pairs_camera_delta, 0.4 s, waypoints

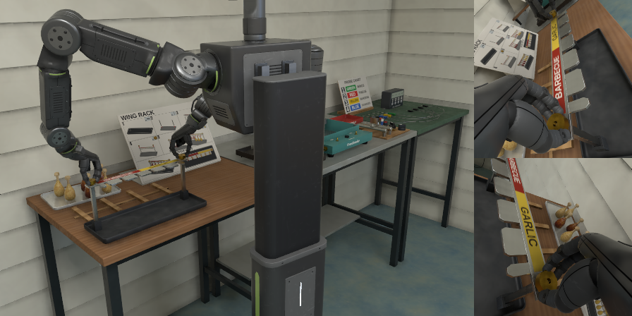R -197 -12 1604, 2 95 32, -100 0 6, 18, tips 10 23 104, 21 54 105, 4 54 105, -8 36 46, -18 35 42. L -448 68 1385, 2 95 32, -43 30 -85, 18, tips 14 -23 105, 21 -53 105, 5 -55 105, -9 -36 47, -18 -35 43. Base. Camera 1534, -2 -95 -32

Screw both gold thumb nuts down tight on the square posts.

R: position x=+0 y=+0 z=-1 rotation rx=+0.3 ry=+10.6 rz=+3.4 grip=-15 thumb thumb_x=+15 thumb_y=+26 thumb_z=-10 index index_x=-3 index_y=-13 index_z=-5 middle middle_x=+0 middle_y=-12 middle_z=-5 ring ring_x=+0 ring_y=-1 ring_z=+0 little little_x=+0 little_y=+0 little_z=+0 | L: position x=+0 y=+0 z=+1 rotation rx=+0.2 ry=+10.7 rz=+3.9 grip=-15 thumb thumb_x=-6 thumb_y=-25 thumb_z=-10 index index_x=-2 index_y=+9 index_z=-3 middle middle_x=+0 middle_y=+12 middle_z=-5 ring ring_x=+0 ring_y=+1 ring_z=+0 little little_x=+0 little_y=+0 little_z=+0 | base forward=+0 left=+0 turn_left=+0.0
